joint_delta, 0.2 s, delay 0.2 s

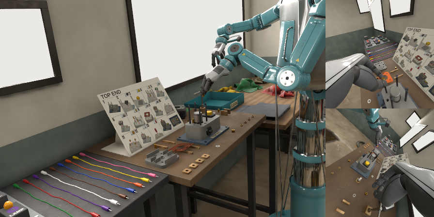R joints 43 74 -54 118 85 -51 -19, 388 -269 273, 0 0 -100, 57 82 0, 2, tips 13 34 120, 25 50 126, 4 52 127. L joints 20 0 -44 103 -33 -97 105, 474 68 220, 46 -22 -86, -49 -87 -4, 0, tips 16 -37 125, 16 -57 125, 6 -45 62. Torso joints 510. Base. Camera 456 1300 498, 16 -95 -26, -98 -14 -10

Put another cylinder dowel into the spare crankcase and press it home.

R500500500500500500500498t508543475i493479488m498476483 L489502498478496526518500t501489497i502511496m500500500 B500500500
